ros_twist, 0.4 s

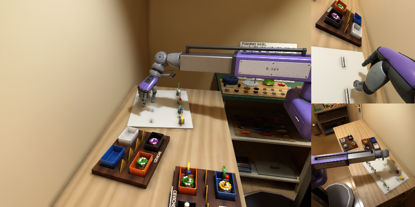R 787 -22 81, 3 -1 -100, 50 86 1, 25, tips 15 17 122, 15 78 123, 6 36 87, -8 32 78, -18 32 70. Base. Camera 522 957 599, 20 -87 -46, -97 -23 1

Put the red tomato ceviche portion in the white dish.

twist: {linear: {x: 0.075, y: -0.202, z: -0.001}, angular: {x: 0.03, y: 0.04, z: -0.68}}
gripper: {position: 0.026}
thumb: {thumb_x: 0.000, thumb_y: 0.000, thumb_z: 0.000}
index: {index_x: 0.000, index_y: 0.000, index_z: 0.000}
middle: {middle_x: 0.000, middle_y: 0.000, middle_z: 0.000}
ring: {ring_x: 0.000, ring_y: 0.000, ring_z: 0.000}
little: {little_x: 0.000, little_y: 0.000, little_z: 0.000}
cmd_vel: {linear: {x: 0.000, y: 0.000}, angular: {z: 0.000}}
